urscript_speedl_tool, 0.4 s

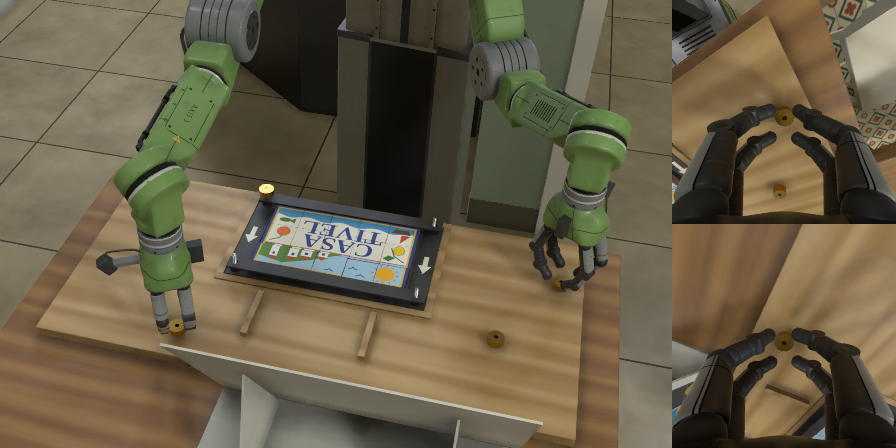R -231 948 864, 0 100 0, -27 0 96, 17, tips 19 -17 147, 18 16 147, -18 16 146, -18 -17 147. L 360 949 959, 0 100 0, 72 0 -70, 17, tips 19 16 146, 18 -17 147, -18 -16 147, -18 17 147. Base. Camera 1004, 0 66 75, 100 -1 0

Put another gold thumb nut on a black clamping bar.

speedl(in_tool([0.002, 0.002, 0.044, 0.00, 0.00, 0.00]), a=5) # right
rq_move(221) # right
set_thumb([0.000, 0.000, 0.000]) # right
set_index([0.000, 0.000, 0.000]) # right
set_middle([0.000, 0.000, 0.000]) # right
set_ring([0.000, 0.000, 0.000]) # right
speedl(in_tool([0.001, 0.001, 0.044, 0.00, 0.00, 0.00]), a=5) # left
rq_move(221) # left
set_thumb([0.000, 0.000, 0.000]) # left
set_index([0.000, 0.000, 0.000]) # left
set_middle([0.000, 0.000, 0.000]) # left
set_ring([0.000, 0.000, 0.000]) # left
set_base([0.000, 0.000, 0.000])
